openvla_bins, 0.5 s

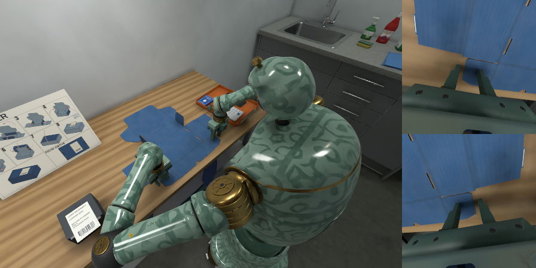R 79 13 980, -8 72 69, 69 -45 56, 40. L -170 200 809, 5 62 78, 70 -58 42, 40. Base. Camera 1551, 1 -67 -74

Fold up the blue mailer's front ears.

121 131 121 128 128 128 93 136 121 132 128 128 128 92 128 128 128
